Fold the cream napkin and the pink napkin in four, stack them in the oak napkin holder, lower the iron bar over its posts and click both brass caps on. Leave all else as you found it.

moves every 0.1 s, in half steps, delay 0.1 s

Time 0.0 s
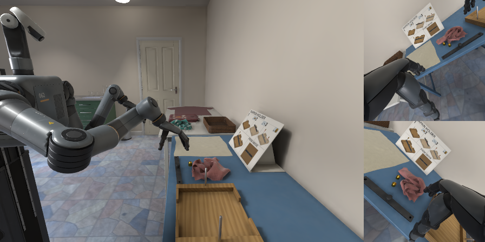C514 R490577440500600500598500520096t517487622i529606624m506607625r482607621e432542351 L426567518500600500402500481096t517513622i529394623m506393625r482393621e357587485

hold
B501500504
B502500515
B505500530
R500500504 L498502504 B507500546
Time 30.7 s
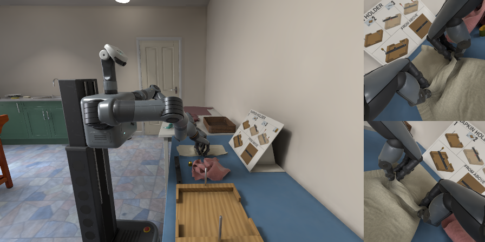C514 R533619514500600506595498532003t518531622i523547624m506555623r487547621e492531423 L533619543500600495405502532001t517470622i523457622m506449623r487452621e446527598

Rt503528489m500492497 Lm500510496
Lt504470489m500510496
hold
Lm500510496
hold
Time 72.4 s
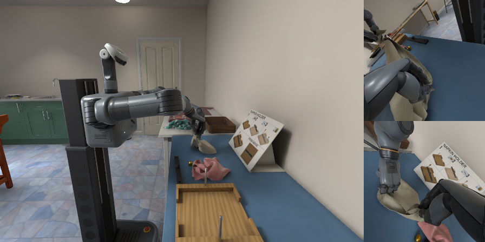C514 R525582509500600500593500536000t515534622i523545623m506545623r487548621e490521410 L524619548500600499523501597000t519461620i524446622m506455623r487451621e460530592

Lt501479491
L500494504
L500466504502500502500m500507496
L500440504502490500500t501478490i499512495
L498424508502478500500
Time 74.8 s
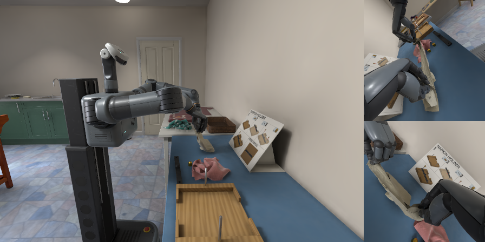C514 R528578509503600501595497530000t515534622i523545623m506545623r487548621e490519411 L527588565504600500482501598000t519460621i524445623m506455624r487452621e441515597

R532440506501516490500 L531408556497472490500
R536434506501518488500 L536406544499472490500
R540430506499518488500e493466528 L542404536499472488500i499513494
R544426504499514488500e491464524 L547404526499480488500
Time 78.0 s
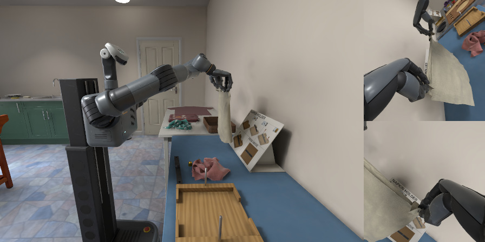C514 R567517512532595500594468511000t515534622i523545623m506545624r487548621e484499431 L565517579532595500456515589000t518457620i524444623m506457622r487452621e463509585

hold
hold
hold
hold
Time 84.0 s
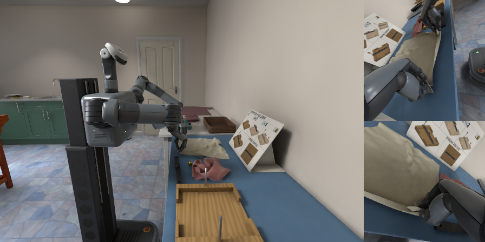C514 R497615519489599500597510476000t515535621i523545623m506545624r487548621e489539438 L496615587490600499441495580000t518457620i524444623m506457622r487452621e423509597

R470502498 L470502498
R482502499 L482500499
hold
hold
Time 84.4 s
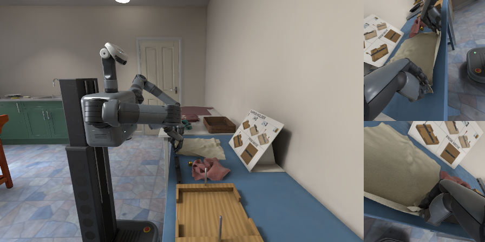C514 R491615519490599500597510476000t515535621i523545623m506545624r487548621e489540439 L490615587490600499441495580000t518457620i524444623m506457622r487452621e420507596

hold
L500500500
hold
hold
hold
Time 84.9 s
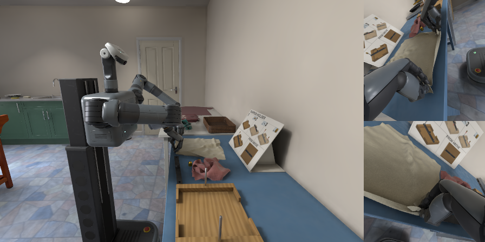C514 R491615519490599500597510476000t515535621i523545623m506545624r487548621e489540439 L490615587490600499441495580000t518457620i524444623m506457622r487452621e420507596

Le490510503
hold
Le488512503
Le486512503
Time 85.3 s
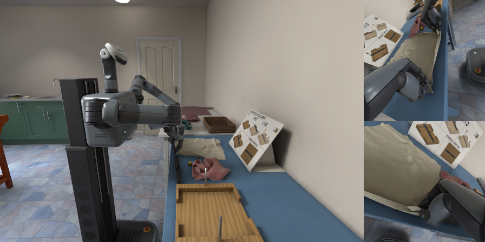C514 R491615519490599500597510476000t515535621i523545623m506545624r487548621e489540439 L490615587490600499441495580000t518457620i524444623m506457622r487452621e418509596

Rt505525490 Lm500505497
R498498500t504519493i499491495m500499498r500505500 L498500500t502488494i499509496m500499499r500495501e492510502
R496498500t502501500i501510502m500511501r499513501 L494498500t500507501i501494500m500484502r498482502
R492498500t502483502i503529502m500528502r497531502 L494496500t499525504i502481502m500471503r498474501
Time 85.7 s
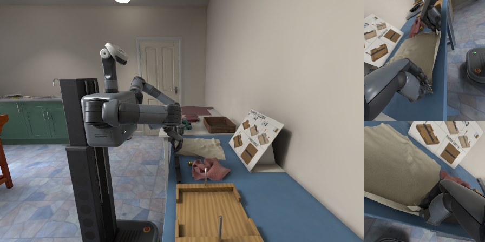C514 R491615519490599500597510476000t515536621i523547624m506547624r487550621e489540439 L490615587490600499441495580000t518457620i524444623m506455622r487450622e416511597

R492498498t501477502i503532501m500531501r498525501 L492498500t499530504i502477502m500470504r498474499
R492496498t500478502i502525500m500523500r499515499 L494498498t499525503i502481501m500483501
R494496498t500489501m500511499r499507498 L494496498t500511500i501491500m500488499r499491499
R494498500t500497500 L494496498
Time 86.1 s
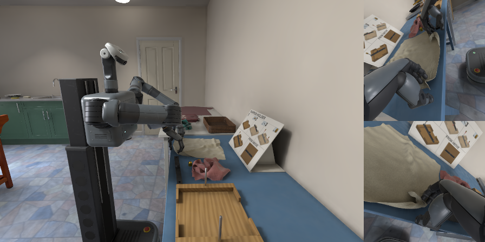C514 R490614519490599500597510476047t517515624i526579625m506578625r485576622e489540439 L489615587490600499441495580045t517485624i526421625m506426626r485422621e414511596

R494498500 L492496500
R494474500 L494474500
R496444500 L498444500
R500440498500494498500e505466490 L500440498502492500500
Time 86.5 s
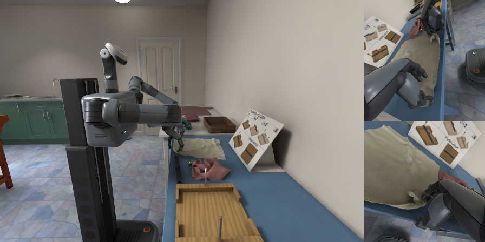C514 R489611519489599500597510476049t517514623i527580625m506580625r484580621e489539439 L488611588490600499441495580050t517486623i527420625m506420625r484420621e412510596

R502456498500488498500 L502456498502480498500
R508476498500484498500 L508476500502470498500
R514492499502480498500 L514492501502464498500
R522500497502478496500 L520500499502462496500
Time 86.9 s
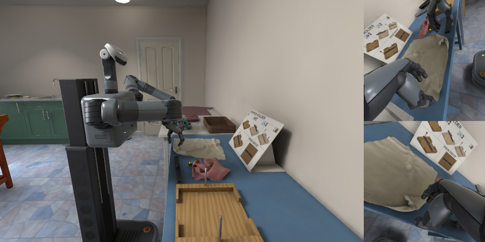C514 R489602519491600499599509486049t517514623i527580625m506580625r484580621e490534437 L489602587491600499428494569050t517486623i527420625m506420625r484420621e404508593

R526500495502478496500 L526500499502460496500
R534500494502480496500 L532500498502460496500
R540500494502480496500 L540500498502460496500
R546500492502480496500 L546500498502462496500
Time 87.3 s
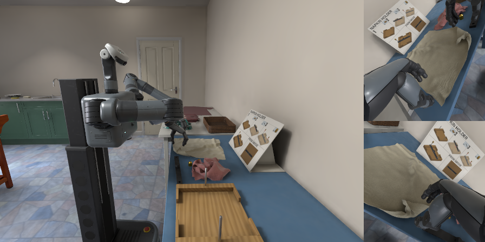C514 R496602518494600499600506502049t517514623i527580625m506580625r484580621e491532431 L495603587494600499411495545050t517486623i527420625m506420625r484420621e404505591

R552500491502480496500e504486468 L552500497502462496500
R554500491500480496500 L552500497502464496500
R550500491500482498500 L550500495502468496500
R548502492502484498500 L548500494500472496500e527512511
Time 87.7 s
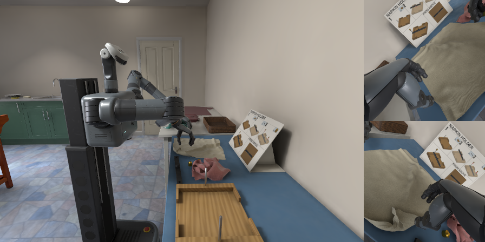C514 R507603516497600499599503517049t517514623i527580625m506580625r484580621e492529425 L506603587496600499402497519050t517486623i527420625m506420625r484420621e412500591

R560500491502484496500 L556500495500468496500
R568500490502482496500i500499500 L568500498502464496500
R565500489502484498500 L566500499502466496500
R554500489502486498500e499494486 L556498499502474496500
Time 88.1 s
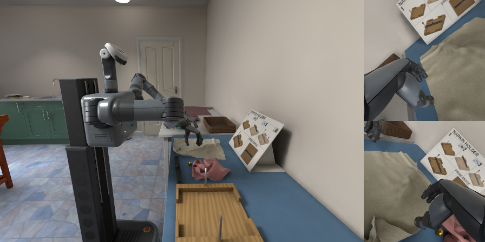C514 R520603514499600499596501529049t517514623i527580625m506580625r484580621e492529419 L518603586499600499400499496050t517486623i527420625m506420625r484420621e418505595

R532500494 L532498500502486498500
hold
R498498500
hold
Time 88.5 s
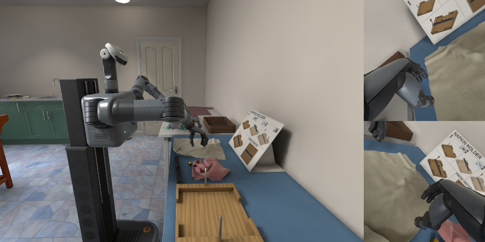C514 R525603513500600500594500533049t517514623i527580625m506580625r484580621e492529417 L524603586500600500401500487050t517486623i527420625m506420625r484420621e423509597

R500500500500500500500
R500500500
R496508494500502500500 L508508498500502500500
R489522481500508500500 L520524493500506500500
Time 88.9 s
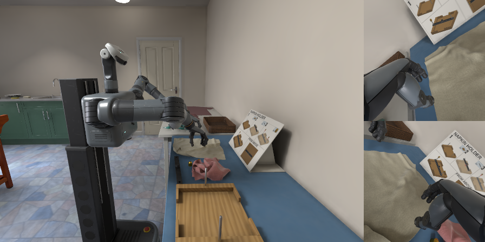C514 R525603513500600500594500533049t517514623i527580625m506580625r484580621e492529417 L524603586500600500401500487050t517486623i527420625m506420625r484420621e423509597

R487540473500512498500 L528540491500512498500
R487550473500514498500 L530550490500516498500
R489552481500514500500 L522550495500514500500
R493544490500510500500 L510542497500508500500
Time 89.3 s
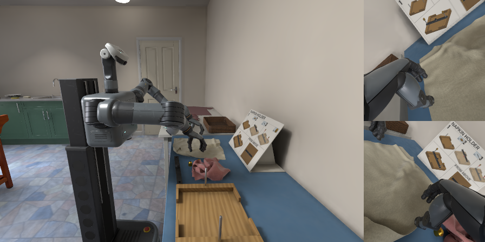C514 R523611508501600500597499525049t517514623i527580625m506580625r484580621e492533415 L530612584500600500400500496050t517486623i527420625m506420625r484420621e430515598

R498538498e498516506 L502536500500504498500
R498534500 L500532500
R500526500 L498524500
L498512500
